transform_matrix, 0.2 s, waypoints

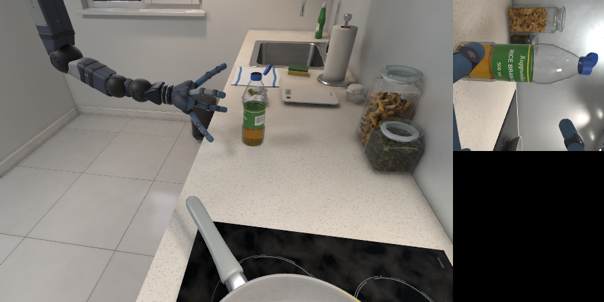R 461 -185 130, 95 -28 -11, -13 -70 70, 120, tips 0 -68 147, 115 0 129, 0 67 147, -115 0 129. Base. Camera 378 -899 488, 10 79 -60, 99 -14 -1
matrix: 0.274 -0.131 0.953 0.461 0.656 -0.699 -0.284 -0.185 0.704 0.703 -0.106 0.130; gripper: 0.120; thumb: 0.000 -0.068 0.147; index: 0.115 0.000 0.129; middle: 0.000 0.067 0.147; ring: -0.115 0.000 0.129
base: 0.000 0.000 0.000

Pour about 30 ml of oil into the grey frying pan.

matrix: 0.274 -0.130 0.953 0.462 0.656 -0.700 -0.284 -0.186 0.704 0.702 -0.106 0.130; gripper: 0.139; thumb: 0.000 -0.077 0.147; middle: 0.000 0.079 0.147
